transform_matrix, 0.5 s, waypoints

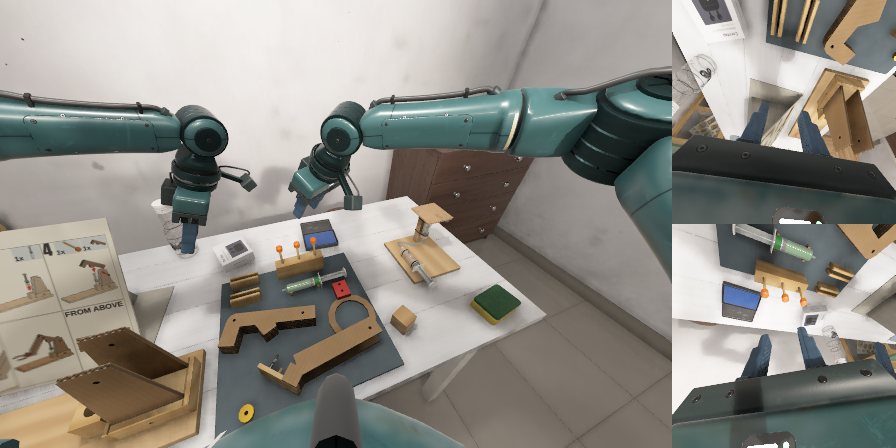R 527 66 240, 31 38 -87, -78 63 0, 38. L 439 282 226, -14 38 -91, -94 -34 0, 42. Base. Head 0 38. Camera 115 0 515, 79 0 -62, 0 -100 0
right matrix: -0.545 -0.781 0.307 0.527 -0.680 0.625 0.383 0.066 -0.491 0.000 -0.871 0.240; gripper: 0.038
left matrix: 0.312 -0.940 -0.140 0.439 -0.860 -0.341 0.378 0.282 -0.403 0.002 -0.915 0.226; gripper: 0.042
base: 0.000 0.000 0.000
head: 0.001 0.664

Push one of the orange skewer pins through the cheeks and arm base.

right matrix: -0.544 -0.780 0.307 0.560 -0.680 0.625 0.384 0.062 -0.492 0.000 -0.871 0.161
left matrix: 0.311 -0.940 -0.140 0.440 -0.860 -0.342 0.378 0.282 -0.403 0.003 -0.915 0.226
